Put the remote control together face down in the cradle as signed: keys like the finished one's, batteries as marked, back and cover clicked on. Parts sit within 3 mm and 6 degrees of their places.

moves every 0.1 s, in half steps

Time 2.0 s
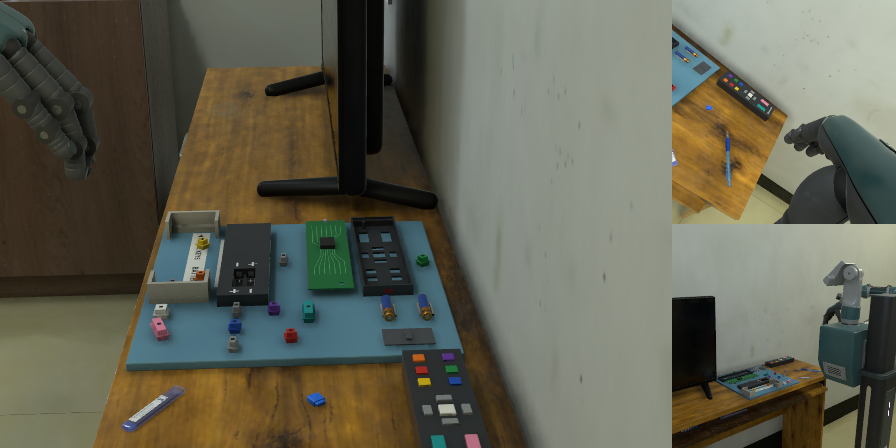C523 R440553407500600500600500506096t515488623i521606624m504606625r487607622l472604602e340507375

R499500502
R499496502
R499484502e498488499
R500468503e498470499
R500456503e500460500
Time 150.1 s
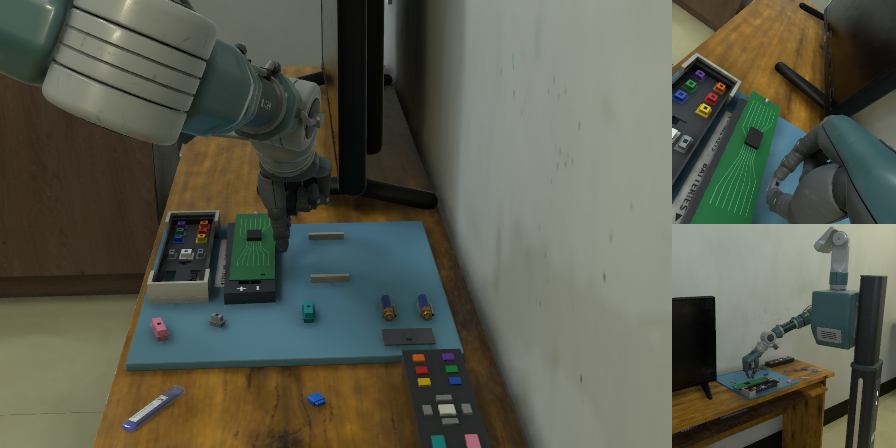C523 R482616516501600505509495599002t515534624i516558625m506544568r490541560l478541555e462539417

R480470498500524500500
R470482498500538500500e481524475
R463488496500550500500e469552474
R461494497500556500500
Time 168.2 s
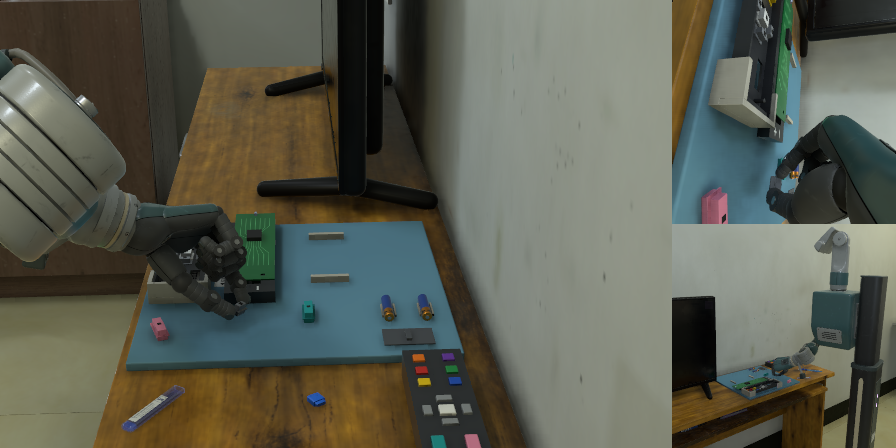C523 R470619480564571471549490587003t515535624i516561625m507544570r490541561l478540556e448551400

R500518500
R499512502
hold
hold
hold
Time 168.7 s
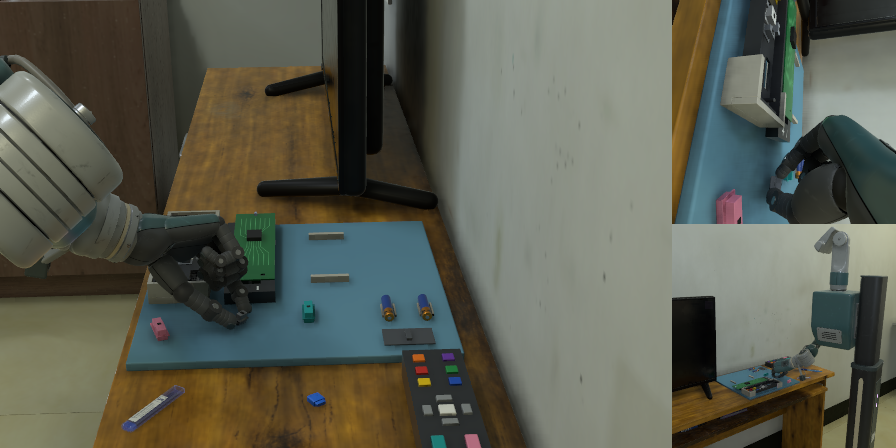C523 R470622480564572472549489586003t515535624i516561625m507544570r490541561l478540556e447552400

Rt501502500i500498500
Rt500501500i500499500
Rt500499500i500501500
Rt500498500i500502500
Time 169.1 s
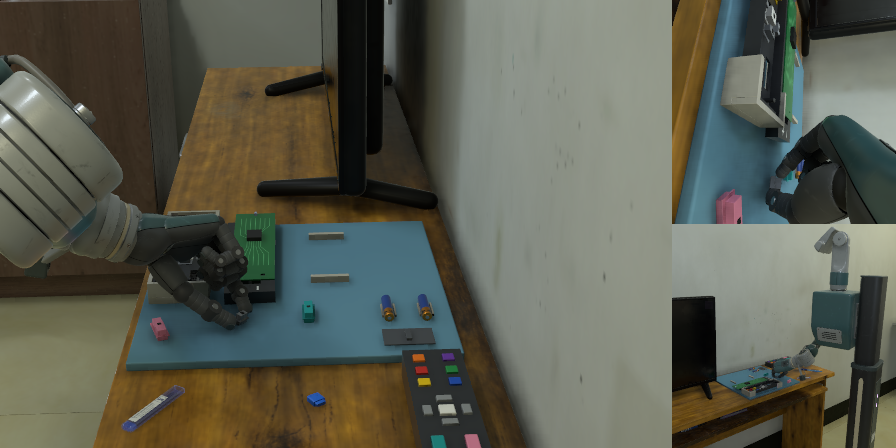C523 R470622480564572472549489586005t516533624i515562626m507544570r490541561l478540556e447552400

Rt500497500i500503500
Rt500497500i500503500
Rt500497500m500500502r500500502l500500501
Rt500497500l500500502
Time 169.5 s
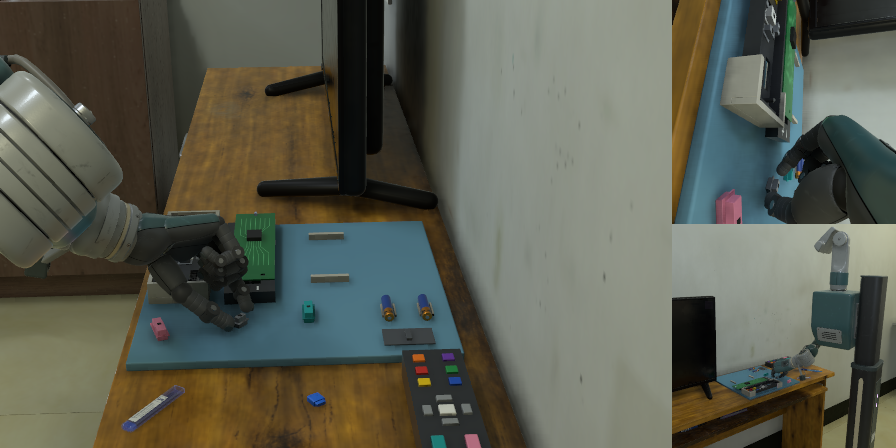C523 R470622480564572472549489586009t515530624i516565626m507544571r490541562l478540557e447552400

Rm500499503r500500502
Rm500500502r500500502l500500502
R497490500m500500502
R497474500r500500502
R500464500505500511500r500499501l501499501
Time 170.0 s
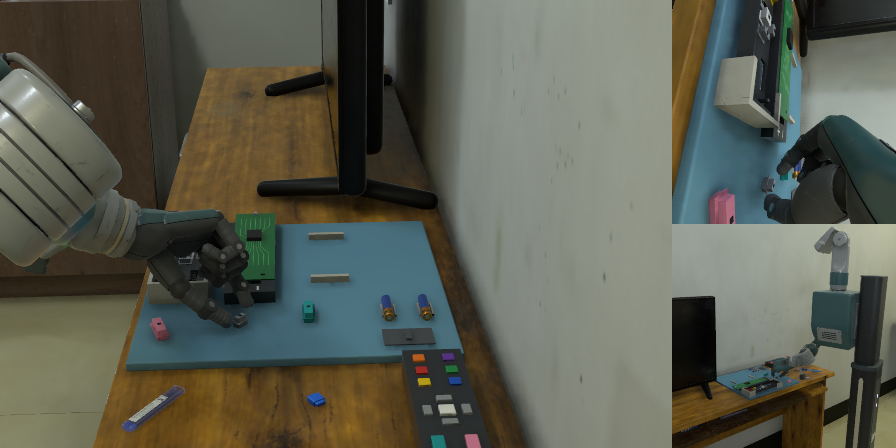C523 R470621480564572473549489586011t515529624i516565626m507544573r490541565l478540559e447551400

R503468500512500528500r500499501
R506476499518500544500m499500501e497434459
R507482497523500558500e493422451
R508482499527500566500
